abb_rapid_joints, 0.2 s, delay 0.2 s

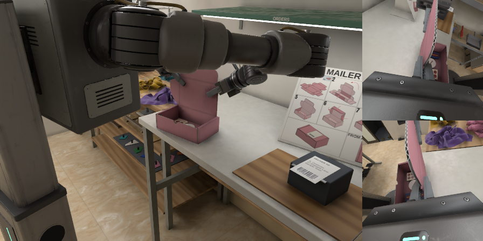R joints 79 36 -96 86 -32 28 59, 577 -79 155, -2 83 -56, 100 0 -3, 7. L joints 75 33 -82 84 -45 25 55, 582 63 171, -3 -83 -56, -100 1 3, 3. Torso joints 758. Base. Camera -289 -658 526, 69 59 -42, 64 -77 -2
T_ROB_R: MoveAbsJ [79.4,35.8,-96.1,86.4,-32.3,27.8,59.4], vmax, fine, tool0;
T_ROB_R: g_MoveTo 7.4;
T_ROB_L: MoveAbsJ [74.7,33.2,-82.3,84.1,-45.4,24.9,55.1], vmax, fine, tool0;
T_ROB_L: g_MoveTo 2.7;
Set_torso [758.2];
Set_base [0.0,0.0,0.0];

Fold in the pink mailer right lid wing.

T_ROB_R: MoveAbsJ [79.2,36.0,-96.0,86.5,-32.0,27.2,59.6], vmax, fine, tool0;
T_ROB_R: g_MoveTo 0.0;
T_ROB_L: MoveAbsJ [74.6,33.2,-82.3,84.2,-45.4,24.8,55.2], vmax, fine, tool0;
T_ROB_L: g_MoveTo 21.9;
